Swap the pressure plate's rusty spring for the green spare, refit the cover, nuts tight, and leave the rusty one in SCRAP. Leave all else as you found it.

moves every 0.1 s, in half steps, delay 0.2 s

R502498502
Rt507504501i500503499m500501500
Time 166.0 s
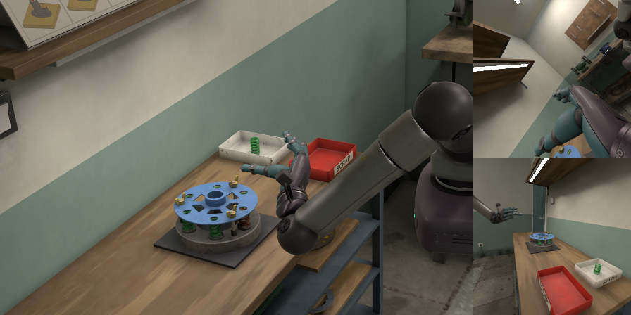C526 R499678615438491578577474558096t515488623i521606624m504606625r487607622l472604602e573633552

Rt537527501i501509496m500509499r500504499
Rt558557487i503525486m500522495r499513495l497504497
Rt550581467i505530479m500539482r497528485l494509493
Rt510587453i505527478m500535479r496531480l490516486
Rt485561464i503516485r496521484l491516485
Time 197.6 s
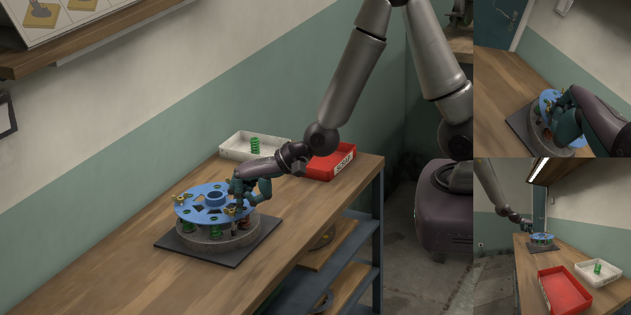C526 R482715625465594497408466518000t521544580i517548624m506544574r490540566l478538559e569601640

R455498466i500502501
R485498443i500502501
R515498439
R544498455i499500500
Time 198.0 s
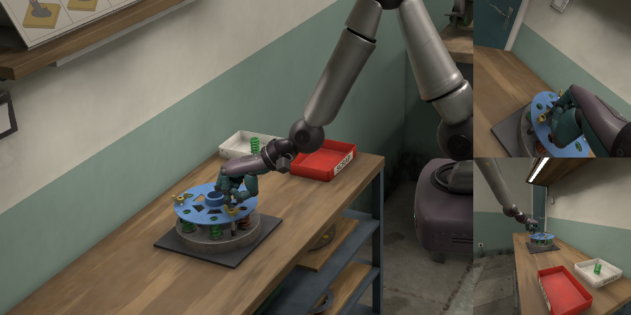C526 R474715627465594497408466518000t521544580i517547624m506544574r490540566l478538559e565602640

R562498481i500499500
R557500517
R543498542
R525492540
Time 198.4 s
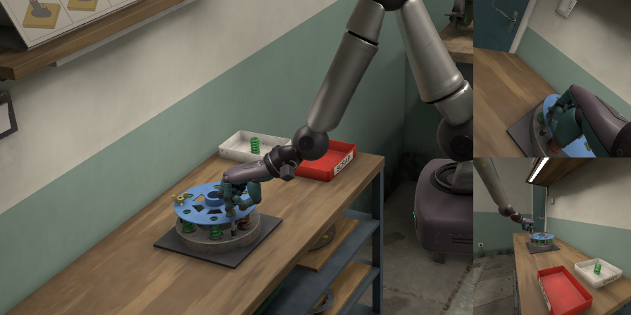C526 R478714619465594498408466518000t521544580i517548625m506544574r490540566l478538559e565601636

R512482523
R507458507
R504440500
R504434500
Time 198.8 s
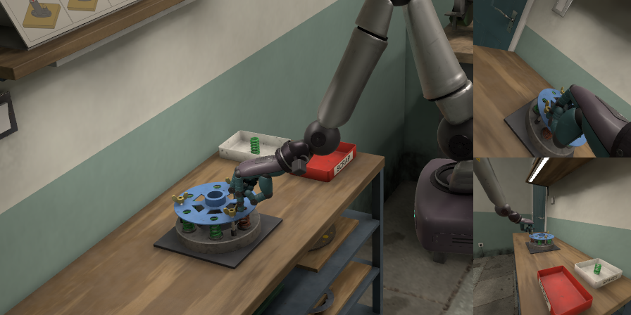C526 R483714624465594498408466518000t521544580i517548624m506544574r490540566l478538559e570600637

R504440500
R502460502
hold
R502490502
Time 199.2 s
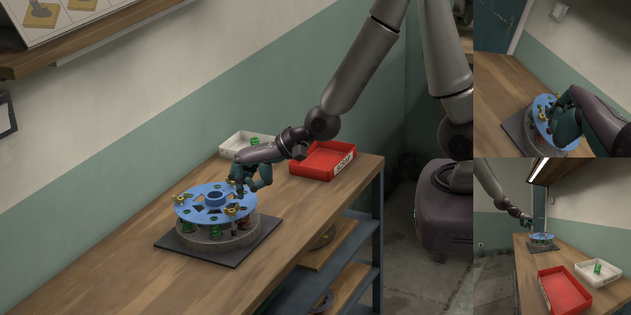C526 R483705624465594498408466518000t521544580i517548624m506544574r490540566l478538559e579596633

hold
hold
R502498500
Ri500501500
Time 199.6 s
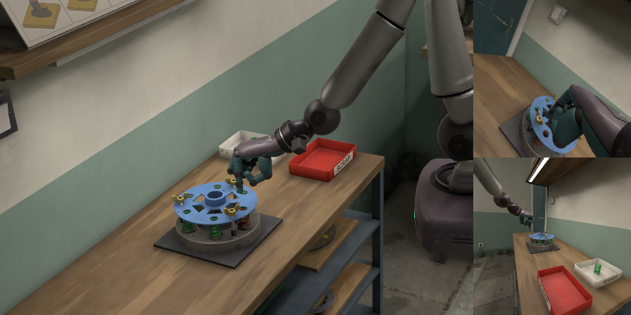C526 R483702624465594498408466518000t521544580i517548624m506544574r490540566l478538559e582595631

Rt500501508i499509503
Rt498492529i497528504
Rt495468542i497545502
Rt495449533i499546497l501501500
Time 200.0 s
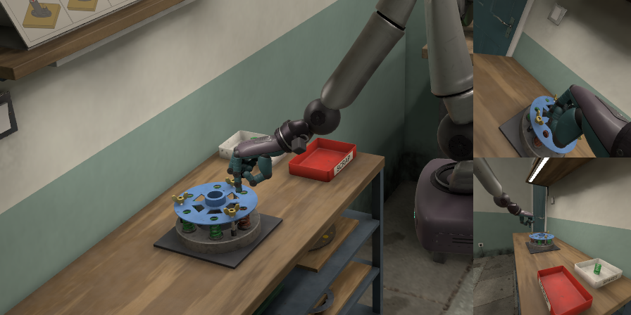C526 R483702624465594498408466518000t521544591i516559627m506544574r490540566l478538559e582595631

Rt496455515i500531495
Rt499472500i501514496
Rt499489498
hold
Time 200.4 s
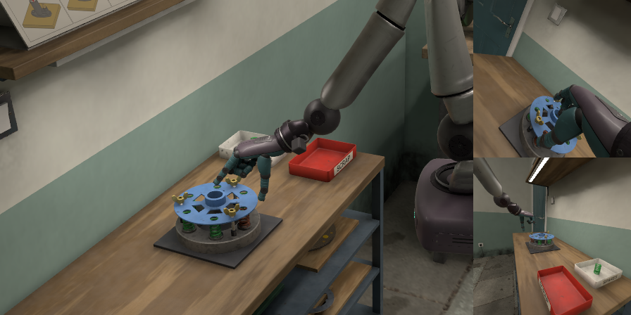C526 R483702624465594498408466518064t515495625i515603624m506544574r490540566l478539559e582595631

hold
R500498502498506500500t500505501i500495500
R498498502494512498500t500515501i499489500
R496498502488520495500t500515501
R494498501485526491500t500512500
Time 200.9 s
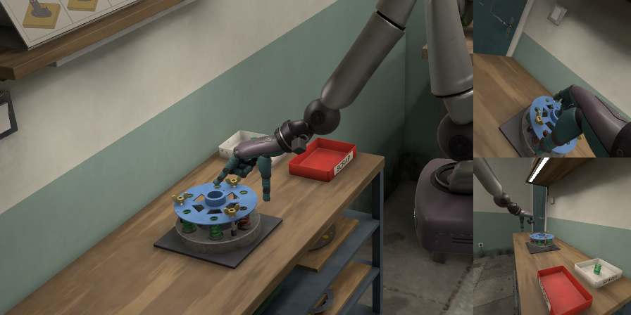C526 R483702624465594498408466519067t515489623i515599626m506544574r490540566l478539559e582595631

R492498501481532490500t500511500i500492499
R490498501481536488500t500512500i500488500
R488498501479538488500t500501500i500499500
R490498501479540488500t500511499i501491500m500500499r500500499l500500499e487502483
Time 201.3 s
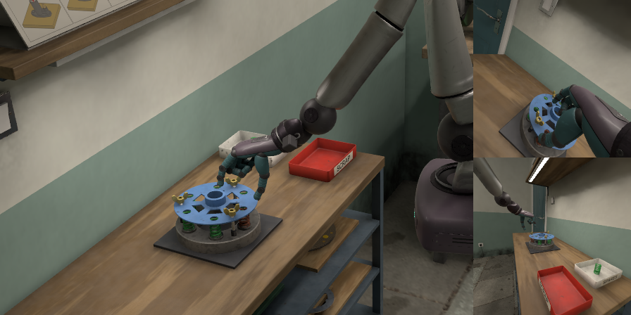C526 R482702624468595495410471532044t515507624i515588625m506544574r490540566l478539559e581595629

R490500501477540488500t500502500i500496500m500499500r499500500l501500500e487504489
R490500501477540488500t500503500i500495500
R490504501477540488500t501508499i501491499m500500499
R490506501479540488500t500501500i500499500m500501500
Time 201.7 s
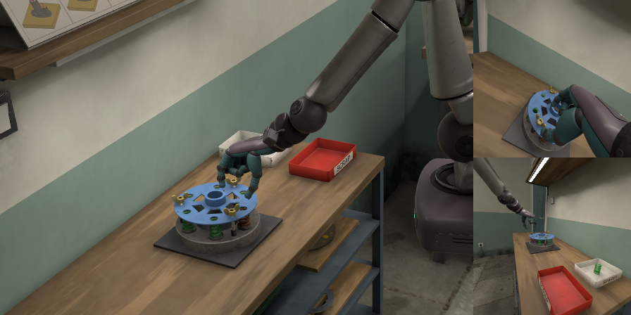C526 R480702624472596490418482554029t515516624i515577625m506543574r490540565l479539559e579595625

R492512499479536488500t500499500i500502500r501500500
R494518501481532490500m500500501
R496524502485524493500
R498524502490518495500
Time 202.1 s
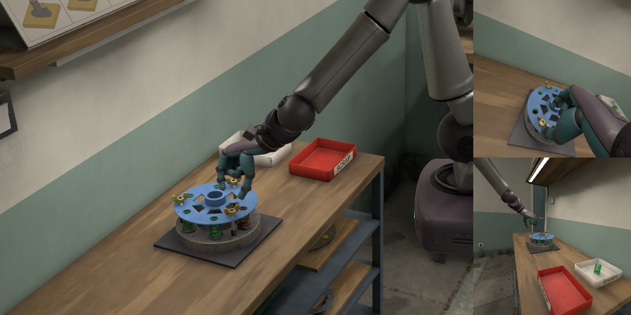C526 R478703624475596485429492570026t515518624i515575625m506544574r490540566l479539559e576596625

R500520502
hold
hold
hold
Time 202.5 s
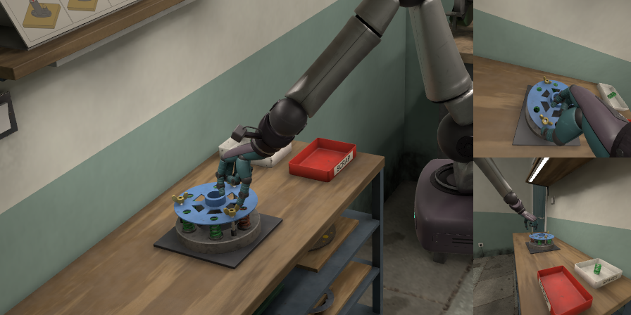C526 R477707624477595481437500578029t515516624i515577625m506544574r491540566l479539559e572597626

hold
R502510502t500506500i500495500
R502522502
R502534502i500495500
R502536502t500504500i500495500
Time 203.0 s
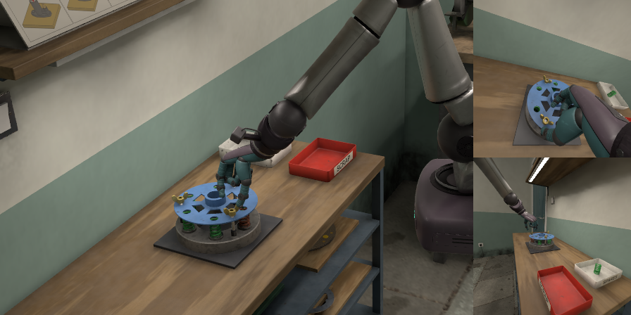C526 R477708624477595482437500578027t515517624i515577625m506544574r491540566l479539559e571598626

R504532500t500504500i500495500
R504524500i500495500
Rt500504500i500495500
Rt500504500i500495500
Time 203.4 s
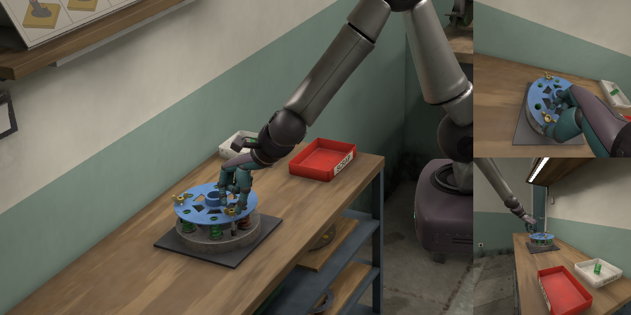C526 R477713624477595481437500578018t515524624i515570625m506543574r491540566l479539559e567599625

Rt500504500i500495500
R502500502t500504500i500495500
Rt500504500i500495500
Rt499504500i500495500
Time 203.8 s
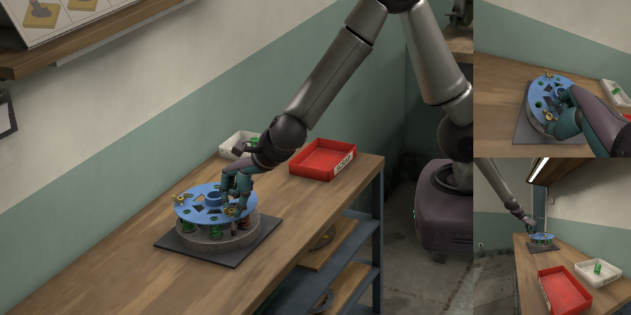C526 R477715624477595482437500578010t515528624i516564626m506543574r491540566l479539559e566600625

Rt500504500i501494500
Rt500502499i500497499
Rt501507498i501493497m500500498r499500499l500500499
Rt501512496i502488495m500500497r500500497l500500497
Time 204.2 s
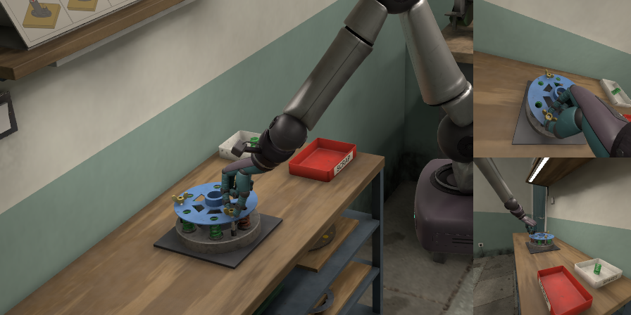C526 R477715624477595482437500578005t515532625i516560626m506543574r491540566l479539559e566600625

Rt501513496m500500497
Rt501514496m500500497r500500497l501500497
Rt501513496m500500497r500500497l501501498
R504492500i502488496m500500497l501501498
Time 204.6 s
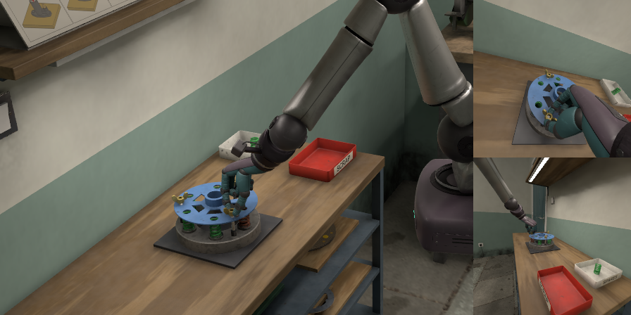C526 R477715624477595482437500578004t515532624i516558625m506544572r490540563l479539557e566600625

R504486500m500500497r500500497l500500498
R504476500
R504468504m500500497r500501497l500500498
R510462523500506500500
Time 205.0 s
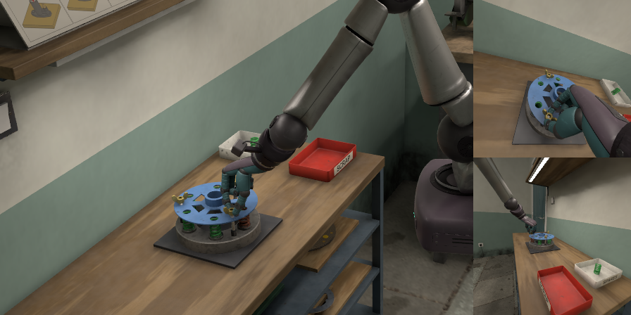C526 R477714624477595482437500578003t515533624i516559625m506544568r491540560l479540554e566600625

R520460546500512500500m500500497l500501498
R534470579500520500500m500500497r499501498
R545480604500526500500
R554490623500532500500
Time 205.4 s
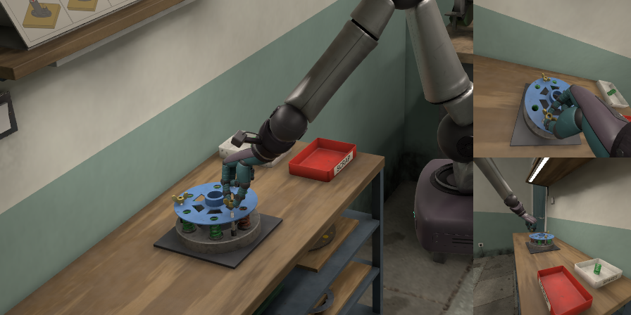C526 R478709626476595482439500579003t515533624i516559625m506544565r491541558l479540552e571598626

R557496631500534500500m500501499r500502499l500501499
R559500635500536500500
R559504635500536500500
R559516633500534500500
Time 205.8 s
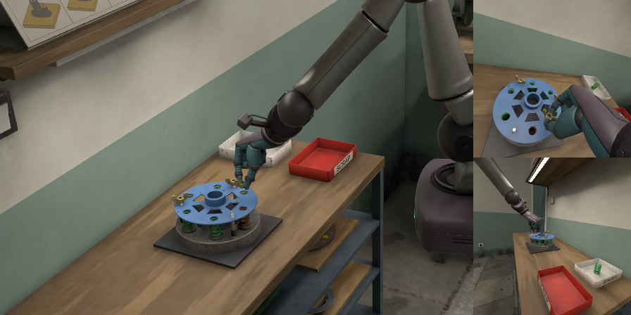C526 R486707646474595486453500588004t515533624i516559625m506545563r490543556l478542551e578596628

R556530627500532500500
R551556615500530500500
R542582596500526500500
R531608567500518500500
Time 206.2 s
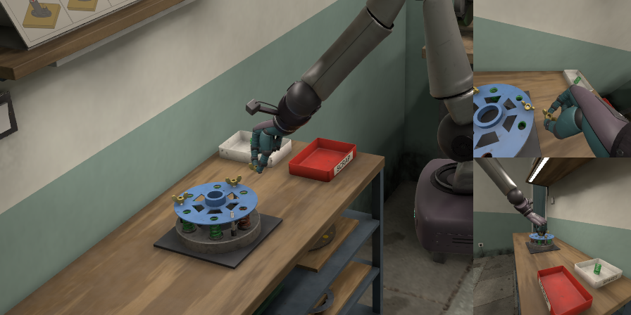C526 R494709663472595490468500595004t515533624i516559625m506545562r490543556l478542550e578596630

R519624538
R511620517
R506604504
R502572500
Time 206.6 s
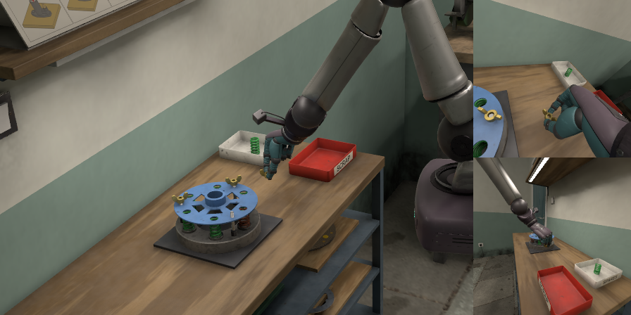C526 R499723676471596494479500598004t515533624i516559625m506545562r490543556l478542550e567600635

R500546498
hold
R502510500
hold
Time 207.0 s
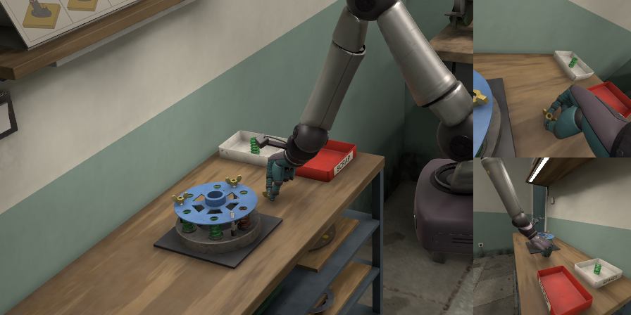C526 R499737676471596494479500598004t515533624i516559625m506545562r490543556l478542550e556608641

hold
hold
R502498500t501509497i501491497
R502496500t500503499i500497499
R502488500t500499500i500501500
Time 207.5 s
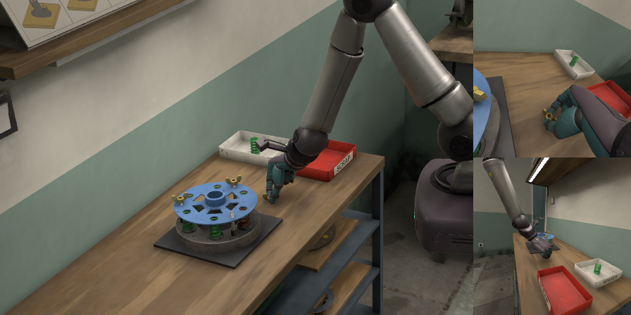C526 R499738676471595494479500598004t516533624i516559625m506545562r490543556l478542550e555609642

R502480500t500497500i500503500
R502466500t500495500i500505500
R502454500t500483500i500518500m500499505r500498504l500498503
R500434500t500486500i500516500m500499504l500499503
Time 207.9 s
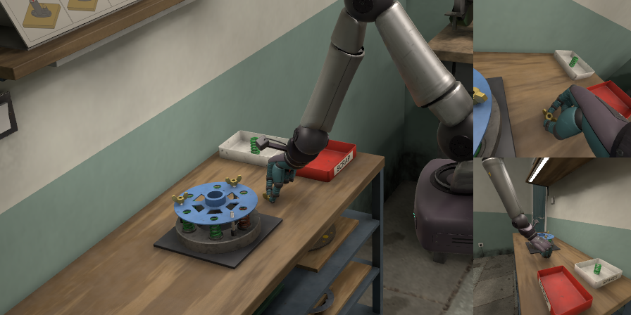C526 R499736676471595494479500598008t515530624i516561625m506545562r490543556l478542550e557607641

R496416498t500491500i500510500m500499508r500498507l501498506
R487392489500498500500i499503500m500499507r500500504l501499503
R472378480500494502500m500500506r500500502l500500502
R447384461500488502500m500500503r500500502l500500502
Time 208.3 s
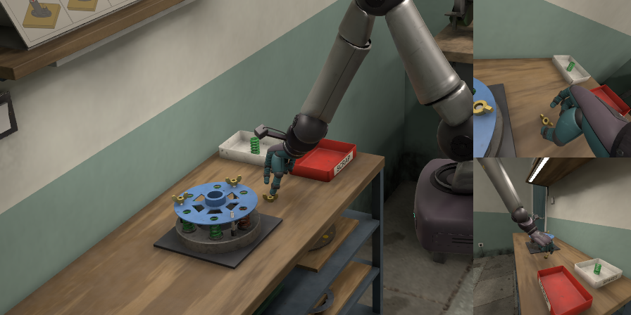C526 R499729676471596494479500598029t515517624i516577625m506544567r490541560l478540554e562603636

R422404445498482502500m500500502
R400438429498478500500r500500502
R386466420498476500500r500500502l500500502
R379486416498476502500
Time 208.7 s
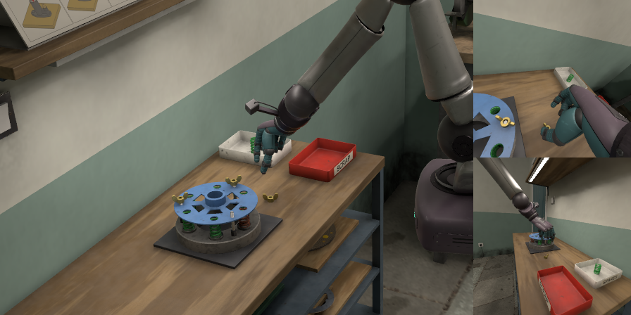C526 R493711672470595493475499597029t515516624i515578626m506543574r490541564l478539557e573597631

R375494413500474502500
R375498413500474504500r500499501l501500501
R375498415500474504500
R384498420498476504500
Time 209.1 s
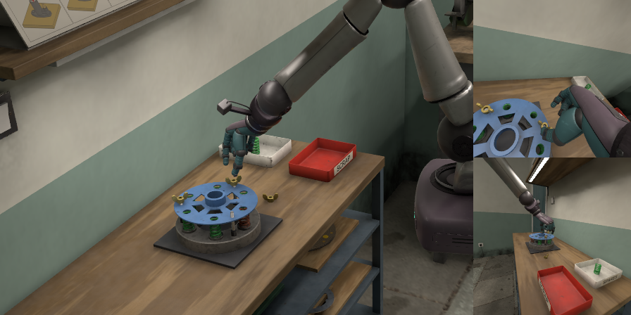C526 R474707660471595488463500593029t515516624i515578626m506543574r490541565l478539559e567600632

R398498429498480502500
R420498445498484502500
R441498459500488502500
R466498475
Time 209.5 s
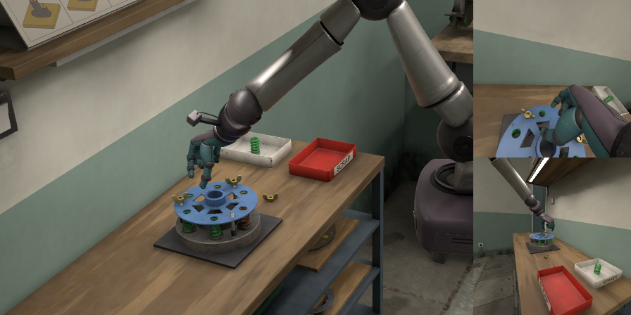C526 R456707648472595484452500587029t515516624i515578626m506543574r490540566l479539560e557606633

hold
hold
hold
hold
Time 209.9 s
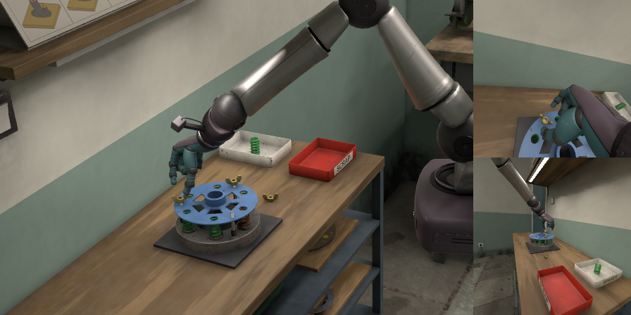C526 R448707642473595483447500585029t515516624i515578626m506543574r490540566l479539560e552609634

R502512502t500505500i500494500
R502524502
R502536502i500494500
R502538502t500504500i500494500
R502532502i500494500
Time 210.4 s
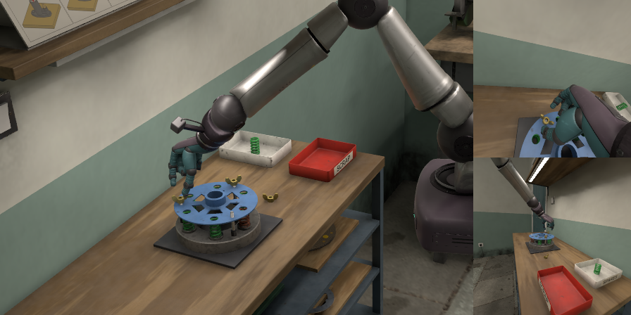C526 R448709642472595483447500585024t515520624i515573626m506543574r490540566l479539560e551609634

R502524502t500503500i500494500
Rt499504500i500494500
Ri500494500
R504502502t500504500i501493500
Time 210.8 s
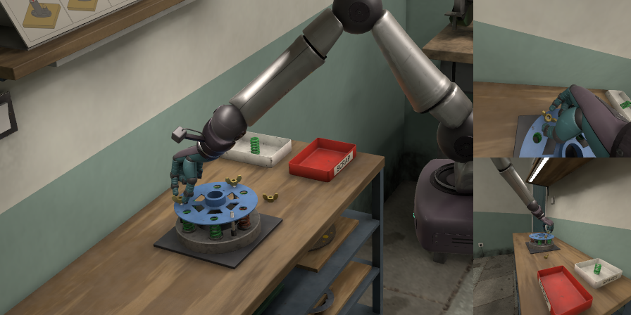C526 R448714642472595483447500585017t515523624i515567626m506543574r490540566l479539560e549611633

Rt500504500i501493500
Rt500504500i501493500
Rt500505500i500498499
R502498500t500505500i500499499
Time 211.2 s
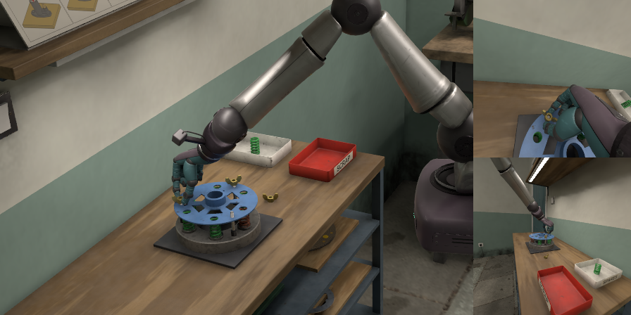C526 R448715642472595483447500585008t515528624i516559626m506543574r490540566l479539560e548612633

Rt500502499i501493498
Rt501506498i502488497m500500498r500500498l500500498
Rt501510497i503483495m500500497r500500497
Rt501512496i503483494m500500497r500500497l500500497
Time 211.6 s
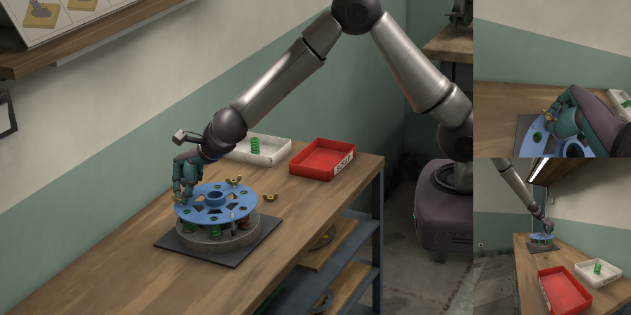C526 R448715642472595483447500585005t515530624i516558626m506543574r490540566l479539560e548612633

Rm500500497r500500497
Rm500500497r500500497l501500497
R502492498m500500497r500500497
R504486498m500500497r500500497l501501498
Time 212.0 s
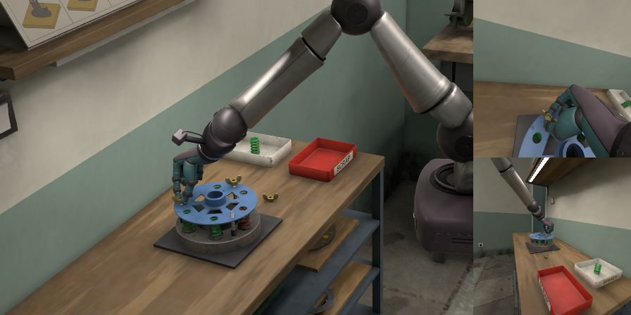C526 R448715643472595483447500585004t515531624i517556626m506543571r490540563l479539557e548612633

R504474498m500500497r500500497l500500498
R506466502
R510460519500504500500t502512497m500500497r500501498l500500498
R520460544500508500500
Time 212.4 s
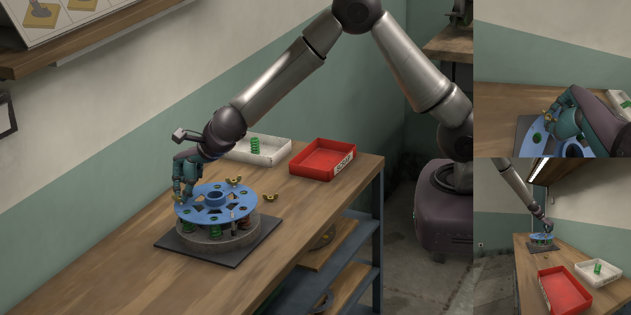C526 R448714643472595483447500585004t515531624i517556626m506543567r491540559l479540554e549611633

R534470577500514500500i501486495m500501498e529480514
R547482606500520500500t502510498i501491497m500501498r499501499l500501499
R554490623500524500500t502507499i501494498m500501499
R559496629500526500500m500500501r499502500l500501500
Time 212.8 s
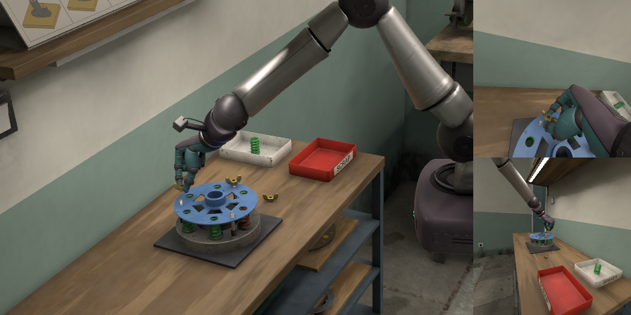C526 R451708649472595484451500587005t515530624i516555626m507544564r491541557l479540552e554608635

R559500631500528500500t501507498m500500502r500501501l500500501
R561504632500528500500t500507498
R559516629500528500500
R558532625500526500500e496510526
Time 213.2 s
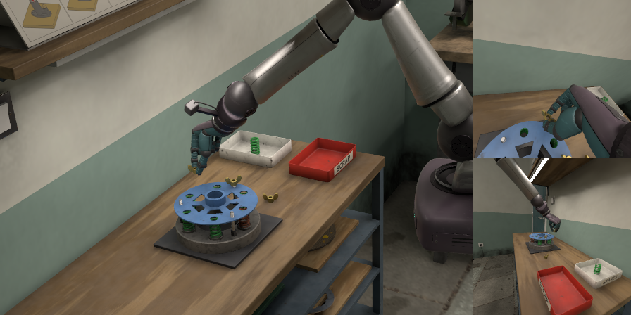C526 R458707666470595488461500592006t516529625i516556626m507544564r490542557l478541552e557606639

R551560613500524500500e476522520
R544584596500520500500e455536514
R532608569500514500500e434548502
R522622546500510500500
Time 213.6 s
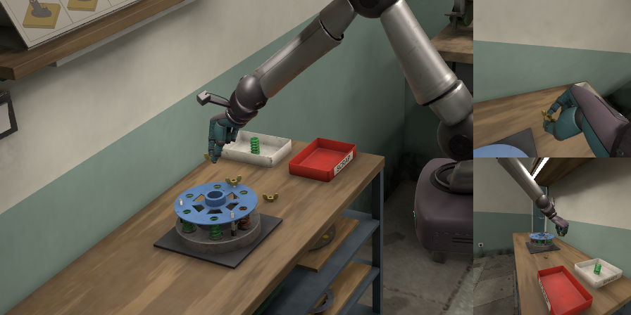C526 R468713687468595492476500597006t516529624i516556626m507545565r490542558l478541553e556608643

R514618523
R507600511
R504570502m500500501r500500501
R504544500
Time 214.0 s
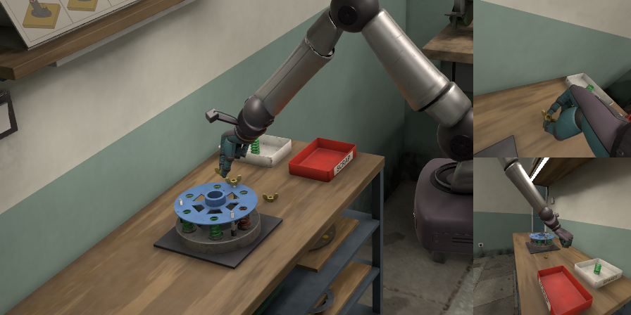C526 R471731695468595493481500598006t516529624i516556626m507545565r490542558l478541553e544617642

hold
R502510500
R502504500
Rt500508498
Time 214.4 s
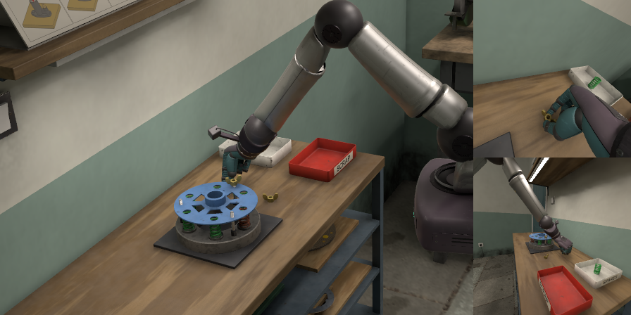C526 R471738695468595494481500598006t516529624i516556626m507545566r490542559l478541553e540620640

Rt500509498i501491497m500500499r500500499
Rt500511497i501490497r500501498
Rt500508498i501492498l500501499
R502500500t500503499i500497499r500500501l500500499
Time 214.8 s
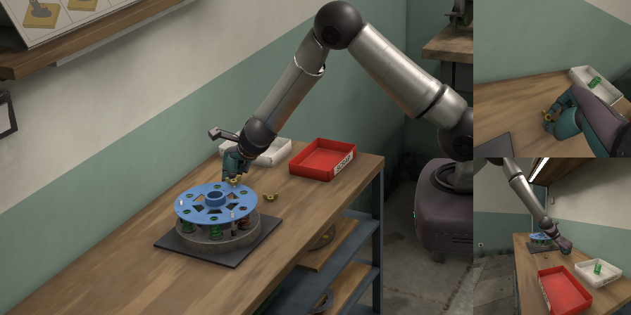C526 R471738695468595494481500598006t516529624i516556626m507545565r490542558l478541553e540621640

R502498500t500499500i500502500m500500501l500500501
R502490500t500497500i500504500l500499501
R502482500t500495500i499506500
R502466500t500484500i499521499m500499503r500498503l501499502
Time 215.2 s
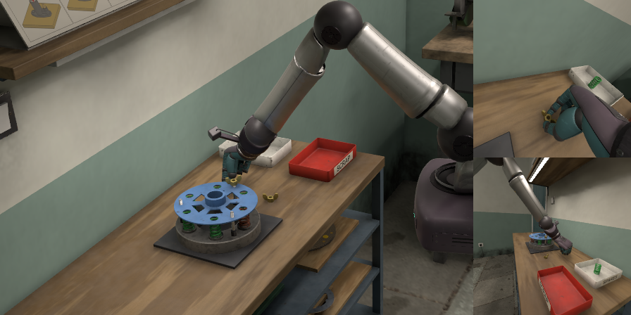C526 R471738695468595494481500598008t515527624i516557626m507545566r490542559l478541553e540621640

R504454498t500487500m500498504r500499504l501498503
R504436496t500494500i500514499m500500503r500499505l501498503
R505420492500498500500i500504500m500500505r500500504l501499503
R506398480500496500500r500500502
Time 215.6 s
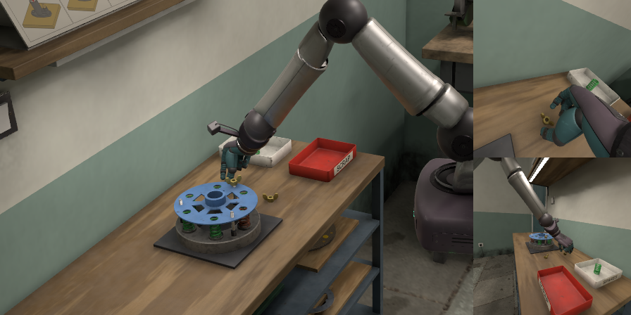C526 R471733695468595494482500598030t515515624i515576625m507543569r490541562l479539555e543618641

R509386463500492500500m500500504r500500502
R515388435500488498500l500500501
R522404407500484498500l500500501
R528430386500480498500e570450454
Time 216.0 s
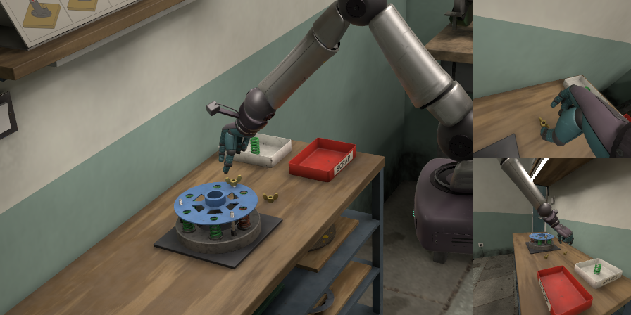C526 R472717690468595493479500598029t515516624i515578626m507544574r490541566l479538558e556608643

R531458372500478498500l500501501e557460447
R531478374500478496500
R528490384500478498500
R522496407500482498500
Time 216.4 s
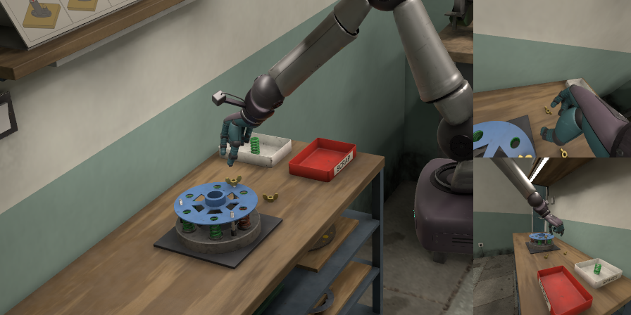C526 R476708672470595490469500595029t515516624i515577626m507544574r490541566l479539559e566601635

R516500433
R511500461500492498500
hold
R505498492500498500500
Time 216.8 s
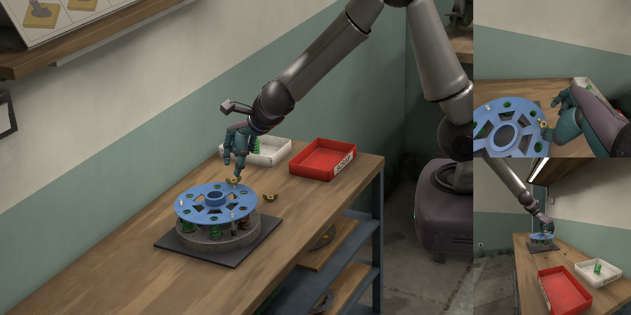C526 R478707660472595489462500592029t515516624i515577626m507544574r490541566l479539559e569599632

hold
hold
hold
R502510502t500505500i500495500
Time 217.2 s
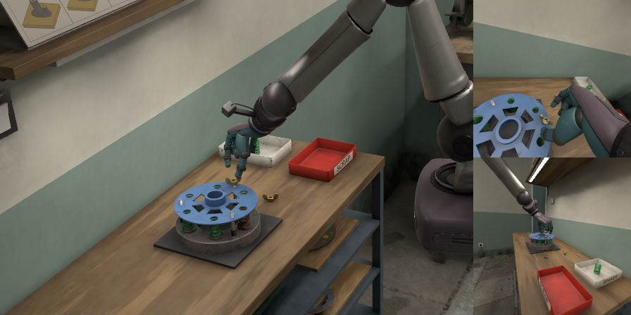C526 R478707659472595488460500592029t515516624i515577626m507544574r490541566l479539559e570598631

R502522502
R502534502t500505500i500494500
R502538502t500504500i500494500
R502534500t500504500i500494500
R502526500t500504500i500494500
